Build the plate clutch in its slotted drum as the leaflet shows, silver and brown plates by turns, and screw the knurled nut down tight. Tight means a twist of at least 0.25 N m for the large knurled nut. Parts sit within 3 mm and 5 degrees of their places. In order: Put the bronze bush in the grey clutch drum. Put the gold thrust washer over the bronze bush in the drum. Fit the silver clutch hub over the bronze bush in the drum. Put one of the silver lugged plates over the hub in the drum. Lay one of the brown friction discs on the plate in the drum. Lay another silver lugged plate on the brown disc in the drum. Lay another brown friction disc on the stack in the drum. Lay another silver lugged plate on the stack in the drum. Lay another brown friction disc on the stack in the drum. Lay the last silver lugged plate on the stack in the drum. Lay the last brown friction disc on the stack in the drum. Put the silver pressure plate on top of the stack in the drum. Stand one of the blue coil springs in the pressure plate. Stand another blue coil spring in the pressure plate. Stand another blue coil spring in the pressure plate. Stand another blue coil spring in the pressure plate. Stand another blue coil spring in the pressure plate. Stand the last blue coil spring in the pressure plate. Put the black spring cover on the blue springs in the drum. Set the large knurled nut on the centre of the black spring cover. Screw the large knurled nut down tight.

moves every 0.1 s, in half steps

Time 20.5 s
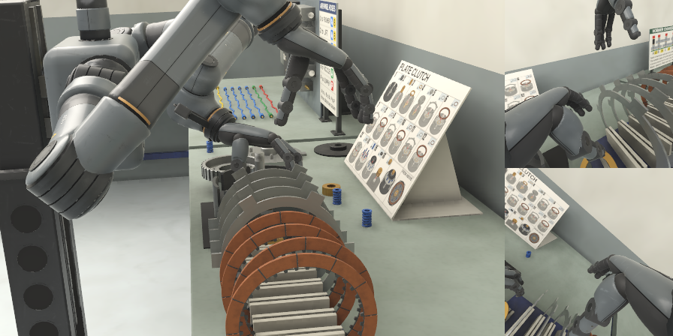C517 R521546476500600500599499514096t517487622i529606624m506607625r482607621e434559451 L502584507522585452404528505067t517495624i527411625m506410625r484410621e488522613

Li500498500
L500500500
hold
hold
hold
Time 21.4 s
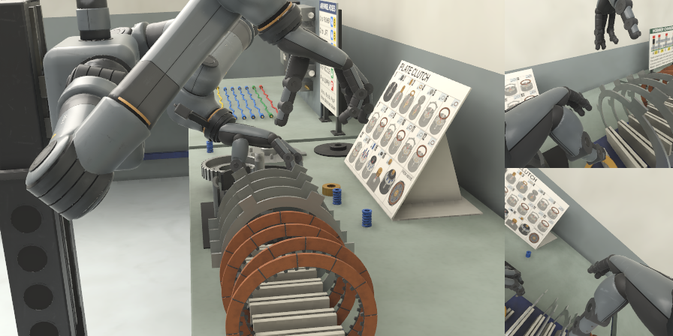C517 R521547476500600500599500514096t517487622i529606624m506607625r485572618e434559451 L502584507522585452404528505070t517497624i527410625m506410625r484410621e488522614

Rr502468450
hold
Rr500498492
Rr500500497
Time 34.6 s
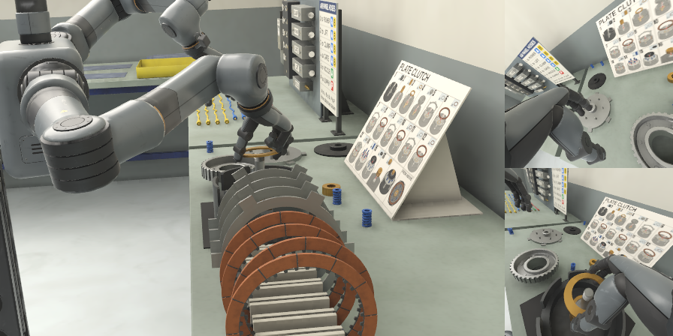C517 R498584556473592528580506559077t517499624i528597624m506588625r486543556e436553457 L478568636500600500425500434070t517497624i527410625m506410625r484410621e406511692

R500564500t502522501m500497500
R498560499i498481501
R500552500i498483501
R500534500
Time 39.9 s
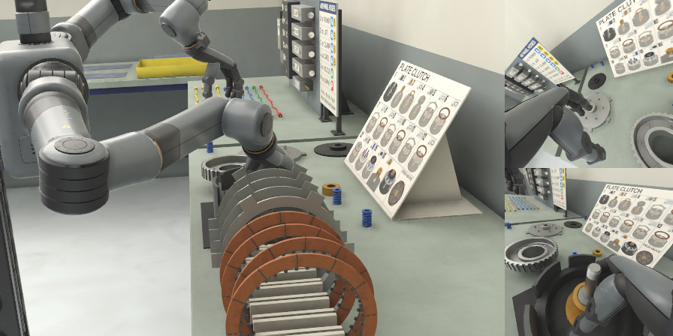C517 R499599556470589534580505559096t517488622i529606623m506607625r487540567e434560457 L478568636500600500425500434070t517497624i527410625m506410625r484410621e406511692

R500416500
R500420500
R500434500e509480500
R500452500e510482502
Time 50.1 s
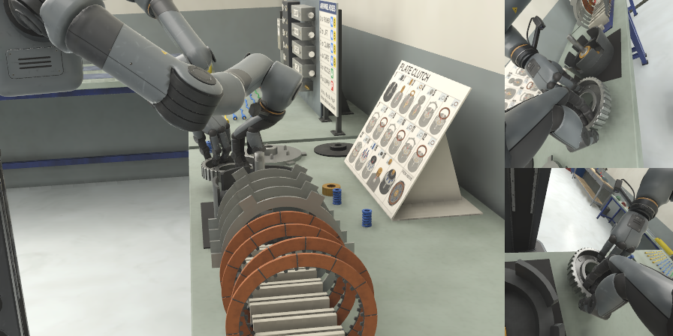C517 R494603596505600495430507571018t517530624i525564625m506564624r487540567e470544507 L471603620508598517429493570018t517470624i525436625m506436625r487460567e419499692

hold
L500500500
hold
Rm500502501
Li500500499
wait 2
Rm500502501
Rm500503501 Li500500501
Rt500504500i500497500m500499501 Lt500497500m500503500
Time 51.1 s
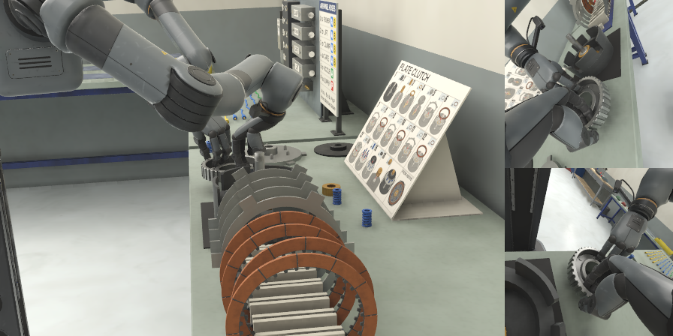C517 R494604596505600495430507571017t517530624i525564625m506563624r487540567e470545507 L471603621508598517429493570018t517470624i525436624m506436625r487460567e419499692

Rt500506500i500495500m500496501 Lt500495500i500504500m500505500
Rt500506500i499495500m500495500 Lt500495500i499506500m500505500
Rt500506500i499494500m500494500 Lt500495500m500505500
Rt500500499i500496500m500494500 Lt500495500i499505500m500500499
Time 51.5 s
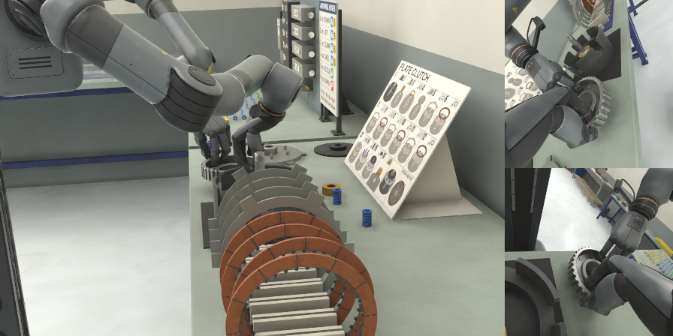C517 R494604596505600495430507571008t517534624i525559625m506559625r487540567e470545507 L471603620508598517429493570009t517466624i525440625m506440625r487460567e419499692

Rt501516494i499493497m500493496r500500499 Lt501492497i500504498m500504497r500500499
Rt504531486i499486494m500487492r500500497 Lt503477490i499511495m500512494r500500497
Rt506542477i498481490m500482488 Lt505465481i498519491m500519491
Rt506540478r500500497 Lt505463480i498521491m500520490r500500497
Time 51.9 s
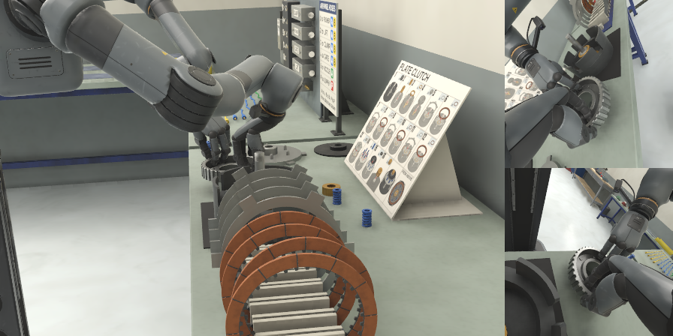C517 R494604596505600495430507571005t516536623i524558624m506557624r487540564e470545507 L471603620508598517429493570005t517463623i525442624m506441624r487460564e419499692

Ri498480490r500500497 Lt505463480r500500497
Ri498480491r500500497 Lr500500497
Rr500500497 Lr500500497
Lt505463479r500500497
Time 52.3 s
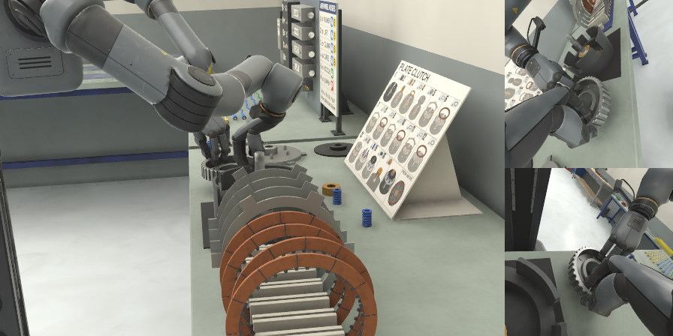C517 R494604596504600495430507571005t516536623i524558624m506557624r487540560e470545507 L471603620508598517429494570004t517463623i524442624m506442624r487460560e419499692

Rr500501497
R499494502 L500496500r500499498
R499490502 L500492500
R499488502r500501499 L500488500
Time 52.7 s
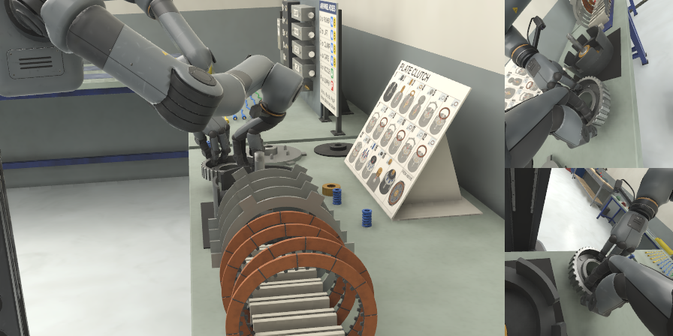C517 R494604596504600495430507571005t517537623i525558624m506557624r487541558e470545507 L471603621508598517429493570004t517462623i524442625m506441624r487459558e419499692

R500484500501500498500 L498486499t505464480r500499499
R498480499 L497482497
R496480498 L497482497
R496482498 L496482498
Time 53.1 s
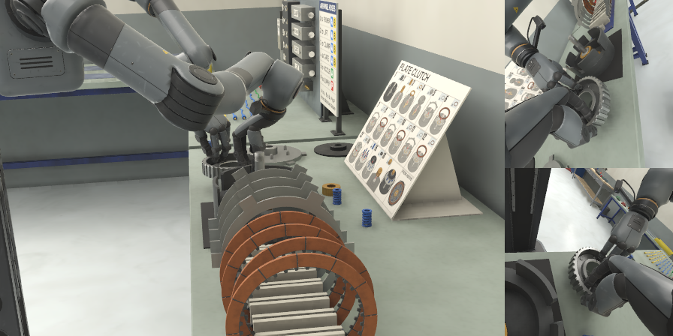C517 R494602596505600495430507571005t517537623i525558624m506558624r487542557e470544506 L471601621508598517429493570004t518462623i525442625m506441625r487458557e419497692

R496476500 L496476498
R497470501 L497470497
R498466499 L497468497
R498458499501496498500 L494460495502496501500
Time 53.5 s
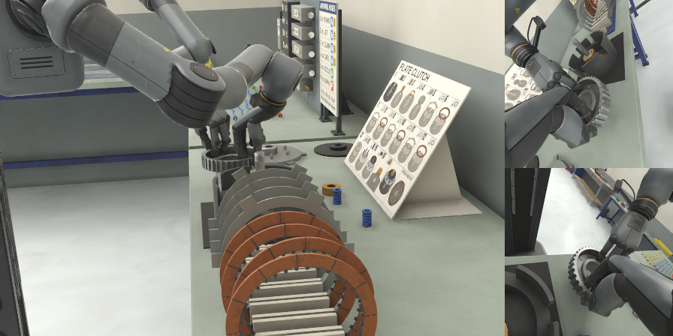C517 R494597596505600495430507571005t517537623i525558624m506558624r487542557e470543506 L471597621507598517429493570004t518462623i525442625m506441625r487458557e418494693

R498450499501492498500 L493450492503494499500
R502440496498488499500 L493440486501490498500
R504434491498486499500 L493434477500486500500
R506426483500484500500 L493428466500482500500t503465480i498521490m500520489r500499499
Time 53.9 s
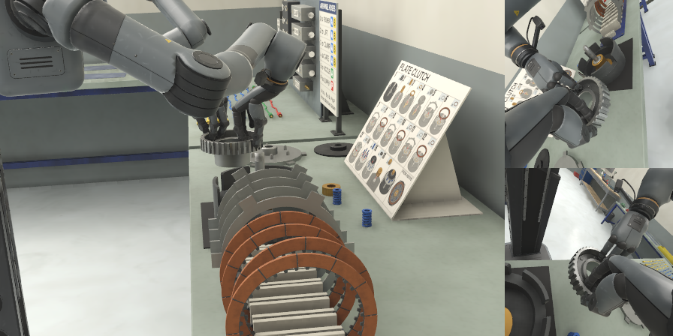C517 R496585595505600495423507564005t517537623i525558625m506558624r487542557e473539506 L470585618506598518423493563004t518462623i524442625m506441625r487458557e416489693

R506426472500480500500e516464490 L493426453500480500500
R511426461501478498500e514462484 L497428439502480501500
R515430452500480500500e509466480 L501430430502480501500
R520436445500482500500e506468476 L510436425500482500500
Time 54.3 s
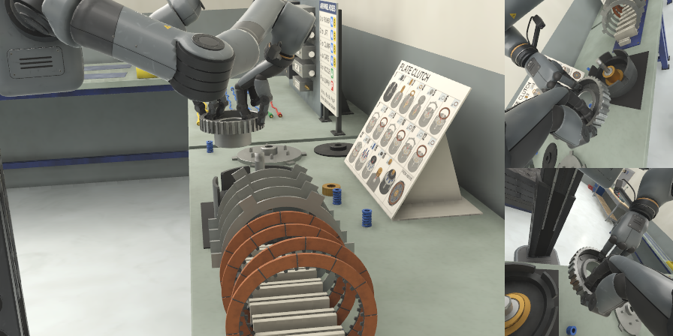C517 R499571586506600497415507552005t517537623i525558625m506558624r487542557e476531503 L470571604503598519414493550004t517462623i524442625m506441625r486457556e422485688

R526442442500484500500e504468476 L518442425500484500500
R532448440498488499500e502470477 L525448426501488498500
R536454435498490499500e500472476 L529452425501492498500
R534462430e496472470 L530460424500494500500
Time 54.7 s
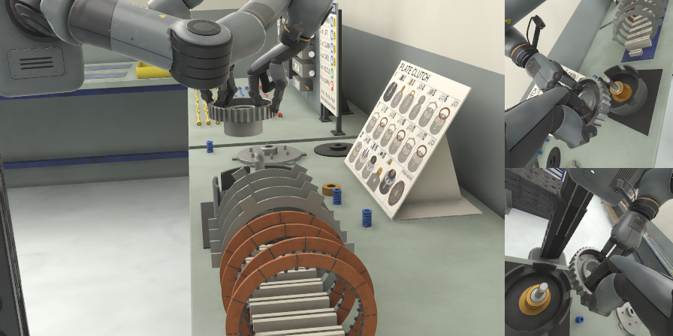C517 R506562573506600497410507544005t517537623i525558625m506558624r487542557e476525497 L476561588501598519410493543004t517462623i524442625m506441625r486457556e435482675

R529468425500496500500e493462462 L529466421
R525474421e489456456 L525472419
R521480419e486466458 L521480419501500498500
R516492426e482482463 L515492423
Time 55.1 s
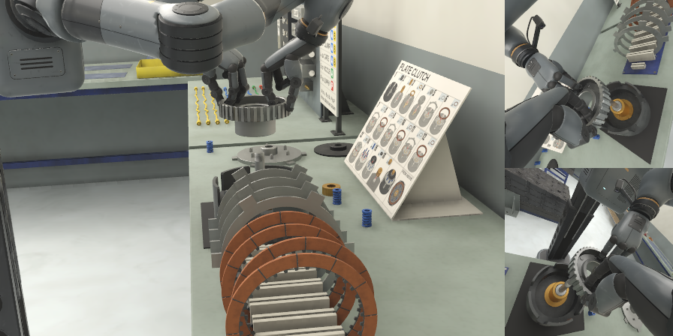C517 R512559558506600498410507543005t517537623i525558625m506558624r487542557e473518488 L482558573501598519409492542004t517462623i524442625m506441625r486457556e445482659

R511506437t507538479i498478490m500481489r500501499e483492470 L512506435
R504528462e488506483 L506528463
R499542488e494514495 L500544489
R496552505e497518503 L495552502
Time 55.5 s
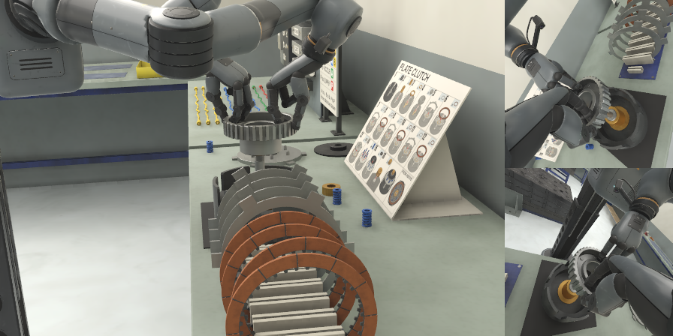C517 R514568548506600497410507543005t517537623i525558625m506557624r486543556e470519484 L484567563501598520409492541004t517462623i524442625m506441625r486457556e449487649

R495552506e498522505 L496552505
R494548504e495520502 L495550502
R494544499e497518503 L494544499t503465481
R494534499e498514504 L495534498
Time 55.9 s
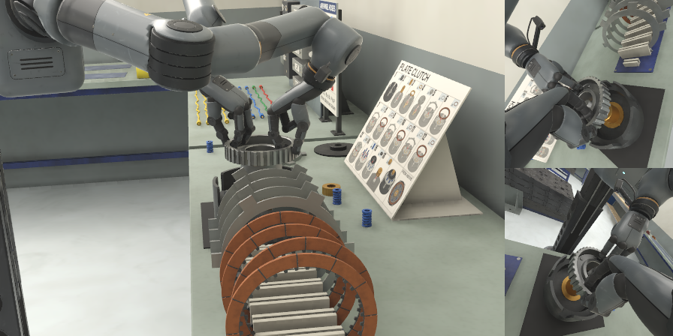C517 R514580549506600497410507543005t517537623i525558625m506557624r486543556e469524485 L484579564501598519409493541004t517462623i524442625m506441625r486457556e451493647

R494524499e497510501 L496526498
R495508502e496504498 L496510500
R495496502
R495490502
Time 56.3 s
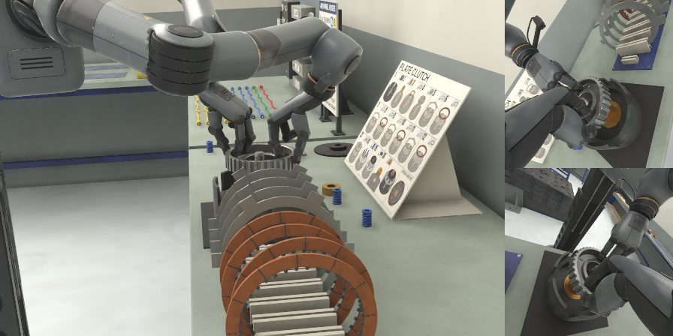C517 R514583549506600497410507543005t517536623i525558625m506557624r486543556e469526486 L484582564501598519409493541004t517462623i524442625m506441625r486457556e451495646

L494492499
R495490502 L496492500
hold
hold
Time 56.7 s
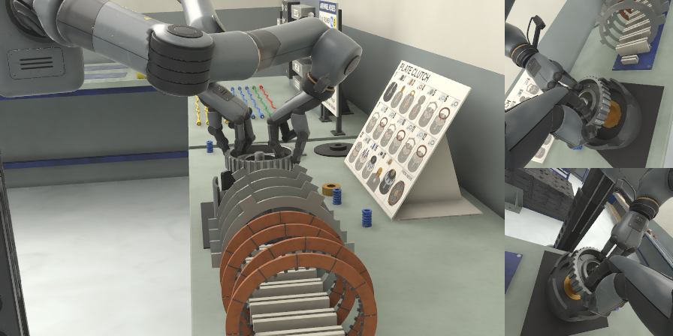C517 R514583549506600497410507543005t517536623i525558625m506557624r486543556e469526486 L484583564501598519409493541004t517462623i524442625m506441625r486457556e451495646

R495492502 L494492499
R493494501501496498500 L491494496499498497500
R491496500 L490498493499496497500
R491498500 L491500496t502466481
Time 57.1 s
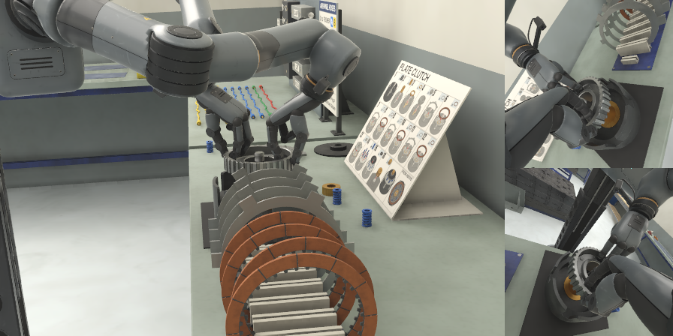C517 R514584549507600497409507541005t517536623i524558624m506557624r486543556e469526486 L483583563502598519409494540004t517462623i524442625m506441625r486457556e451496645

R493500501501498498500 L494502499
R495502502 L496502500
R497502503 L496502498
R497500501 L496502498
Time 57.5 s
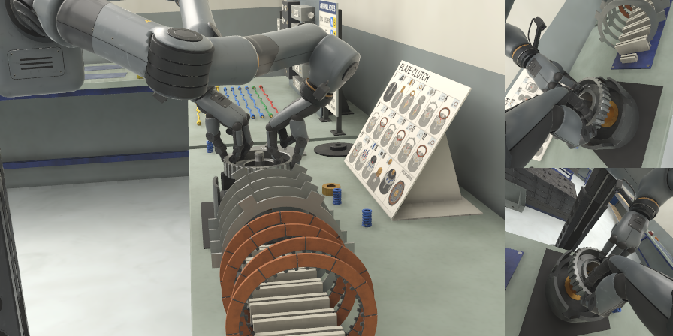C517 R514587549507600498409507541005t517536623i524558624m506557624r486543556e469527486 L483586563502598519408494540004t517462623i524442625m506441625r486457556e452497645

R496500500 L496502500
R496502500 L496502500
R495502502 L496502500
R495500502 L496502500
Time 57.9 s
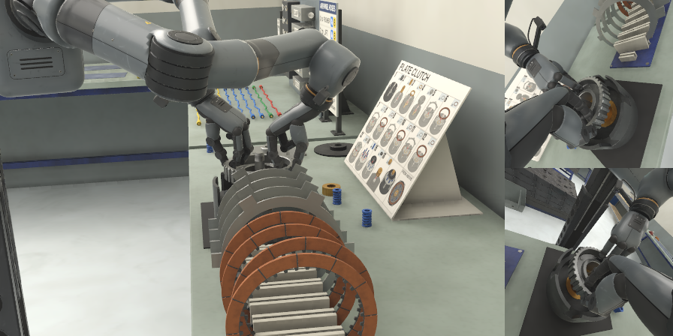C517 R513589549507600498409507541005t517536623i524558624m506557624r486543556e468528486 L483588563502598519408494540004t517462623i524442625m506441625r486457556e452499644

R495500502 L496502500
R496502500 L496502498
R496502500 L496502498
R495502502 L496502498
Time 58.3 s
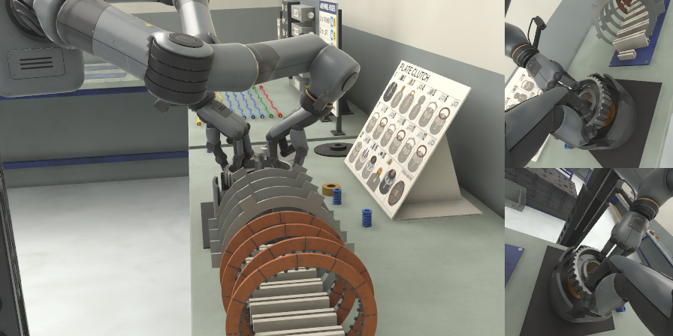C517 R513592549507600498409507541005t517536623i524558624m506557624r486543556e468529487 L483591563502598519408494539004t517462623i524442625m506441625r486457556e452500644

R497500503 L496502500
R497500503 L496500500
R495500502 L496502500
R496502500 L496502500502500501500
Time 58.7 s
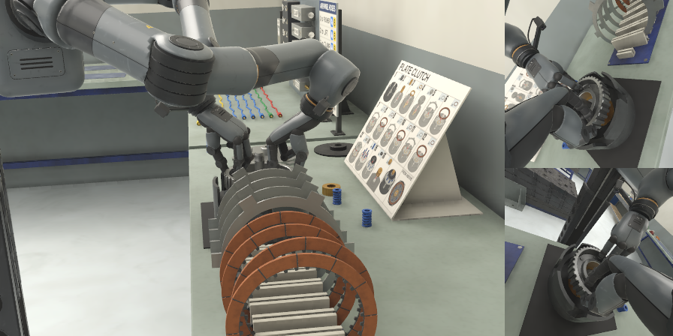C517 R513594549507600498409507541005t517536623i524558624m506557624r486543556e468530487 L483593563502598519408494539004t517462623i524442625m506441625r486457556e452501643

R496502500 L496502498
R495500502 L496502498
R495500502 L496502500
R495502502 L496502500
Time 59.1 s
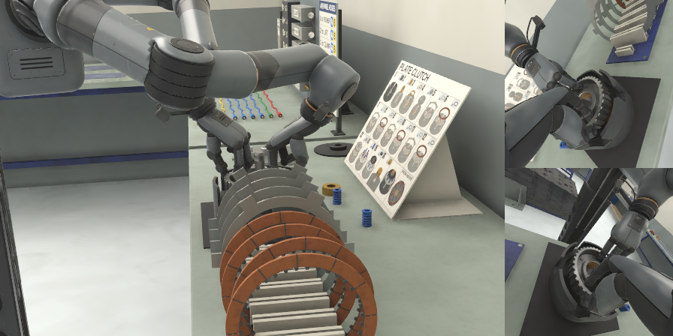C517 R513596549507600498409507541005t517536623i524558624m506557624r486543556e468531488 L483596563501598520408493539004t517462623i524442625m506441625r486457556e452503642

R495502502 L496502500
R495502502 L496502500
R495500502 L496502500
R495500502 L496502500
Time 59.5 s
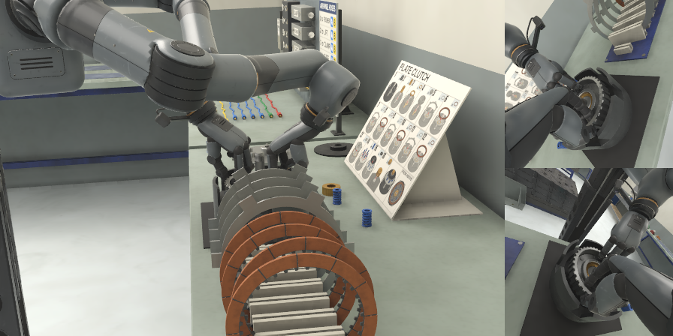C517 R513599549507600498409507540005t517536623i524558624m506557624r486543556e468532488 L483598563501598520408493539004t517462623i524442625m506441625r486457556e452504642

R495502502 L496500500
R495502502 L496502500
R495500502 L496502500
R495498502
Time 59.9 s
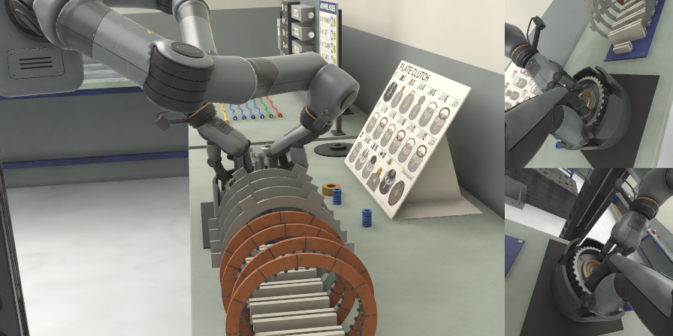C517 R513600549507600498409508541005t517536623i524558624m506557624r486543556e468533489 L483599563502598520408494539004t517462623i524442624m506441624r486457556e452505641

hold
hold
R497492501 L498492499
hold
hold
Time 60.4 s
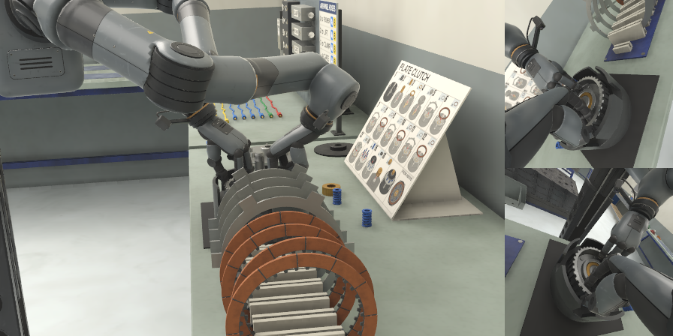C517 R513600549507600498409507540005t517536623i524558624m506557624r486543556e468533489 L483599563501598520408493539004t517462623i524442624m506442624r486457556e452505641

hold
R497490501
L496492500
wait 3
Lt502466482
hold
hold
R496498500t506532485i499482492m500485492 L496498500t501472487i499517492m500516491
Rt502513496i499493498m500494498 Lt500489496i500507497m500507497
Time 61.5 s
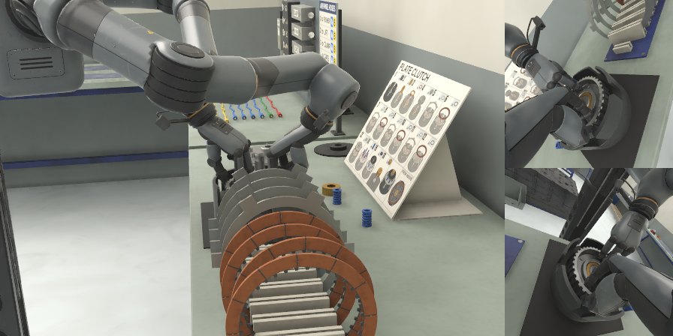C517 R513600549507600498409507540005t517536623i524558625m506557624r486543556e468533489 L483599563501598520408493539004t517462623i524442624m506441624r486457556e452505641

Rt500499500i500501500m500501500 L496498500500500500500t500501500i500499500m500499500
Li500499500m500499500
Rt500499500i500502500m500502500 L497498501t500501500i500499500m500499500
Rt500499500i500502500m500502500 Lt500502500i500498500m500498500
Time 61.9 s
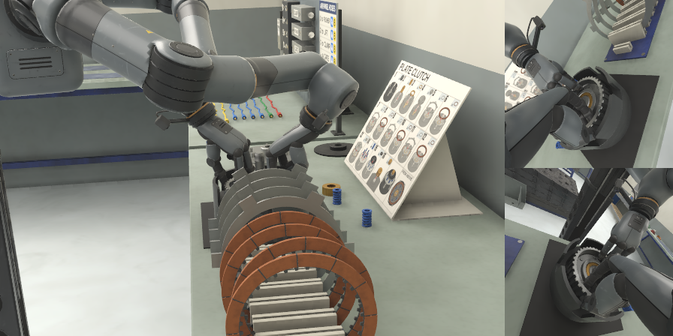C517 R513600549507600498409508540010t517533624i525560625m506559625r486543556e468533488 L483599563502598520408494539009t517465623i525439625m506439625r486457556e452505641

Rt500496499i500505500m500505500r500499501 Lt500505500i500496500m500496500r500500501
Rt500494499m500505500r500499505 Lt500506500i500495500m500496499r500501505
Rt500496500m500504500r500497506 Lt500506501i500498500m500498500r500503506
Rm500504500r500498507 Lt501505501r500502507
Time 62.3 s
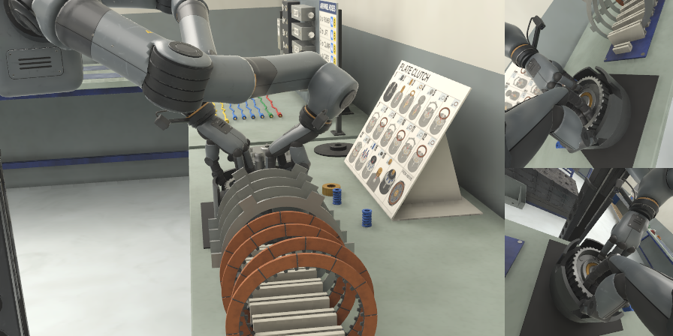C517 R513600549507600498409508541019t517528623i525565625m506563624r487541562e468533488 L482599563502598520408494539019t516471623i525435625m506435625r487459562e452505641

R500498500r500499505 L500496500m500501500r500501505
R500478500t500501500m500504501r500500504 L498478499r500500504
R497454501500502500500m500504501 L497456501
R497442501500508500500m500503501 L497436507498494499500t500499500
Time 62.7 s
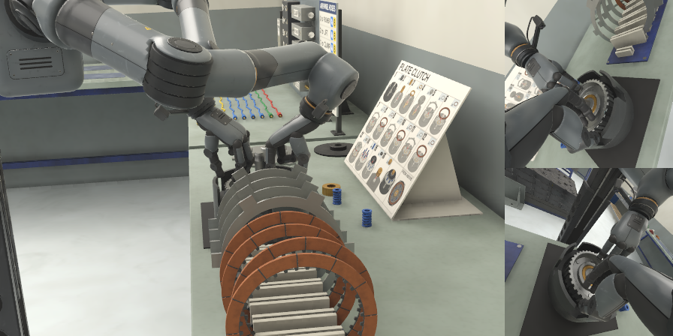C517 R513595549507600498409508541020t517528624i525565625m506565624r487540566e468531487 L482594563501598519408494539021t517473624i525436625m506436625r487460566e452502642

R498442499499516502500 L493424515496486498500t500498500
R499450497501526503500 L487432534495476498500
R497460497501534503500m500499500 L481444551493470497500t500498500
R498466495501538503500 L480454559493466497500
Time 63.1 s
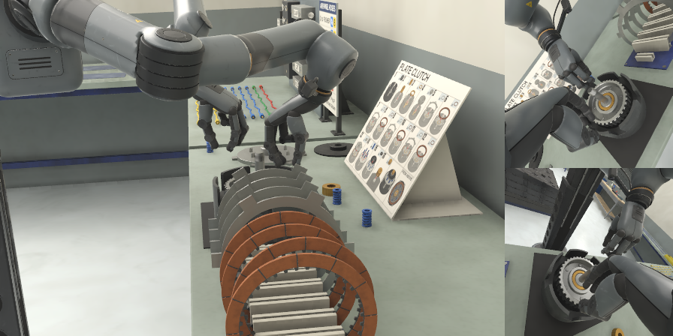C517 R513584548506600497418506557021t517528623i525565625m506567625r487540567e466527482 L480580570501599515403497524019t517471624i525436625m506436625r487460567e450493650

R498468495501538503500m500498500 L481460562492464499500
R496470494501538503500 L485462561492464499500
R497470492501538503500 L491462559493464497500
R498472490501538503500 L496464562495462498500
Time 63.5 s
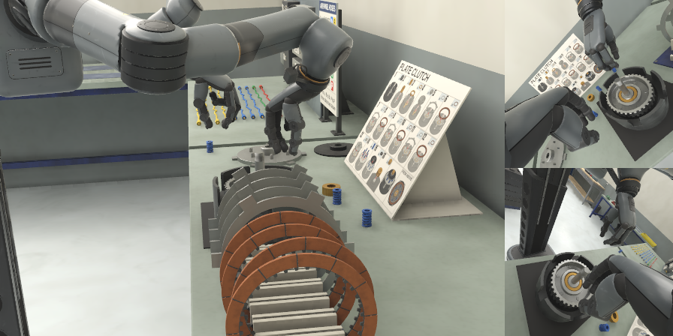C517 R512577547502600496441504581020t517528623i525565625m506565625r487540567e462523476 L476570584500600508400500494018t517470624i525436625m506436625r487460567e445488661

R498472490501538503500e475470467 L500468564494462499500
R496474489501538503500 L497474569494464499500
R496474489501538503500 L492482576496464500500
R496474489499536502500 L488490580496464498500
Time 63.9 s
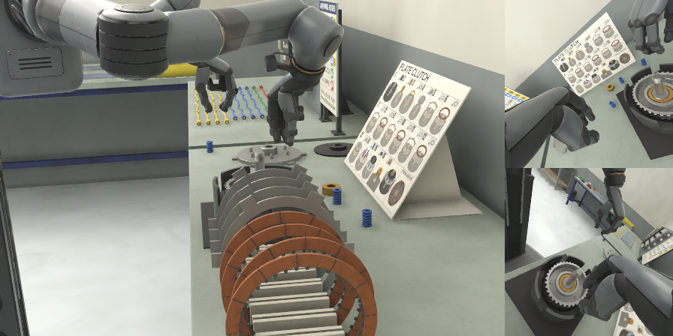C517 R511571544499600496467503594020t517528623i525565625m506565625r487540567e456517469 L475565600499600503406500467018t517470624i525436625m506436625r487460567e439485671

R497476488498536504500 L485498583496464498500
R497478488498538504500 L485510572496470498500
R499478488499538502500 L489520554498478499500
R498478486499538502500 L493516530500488500500
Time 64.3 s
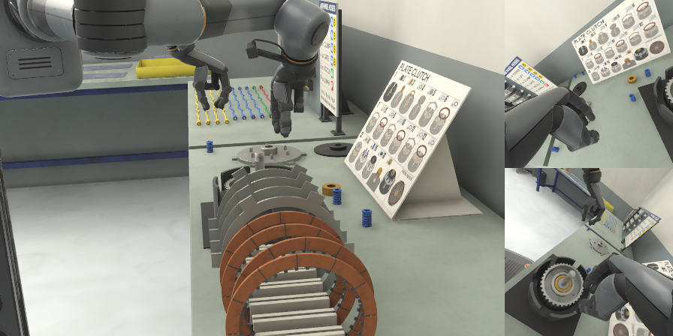C517 R511566542496600496494504600020t517528623i525565625m506565625r487540567e450510464 L473568614500600500414500449018t517470624i525436625m506436625r487460567e431486681

R498480484499538502500
R498480484499538502500
R498480484498538504500 L501500498500500500500
R498480484497538503500
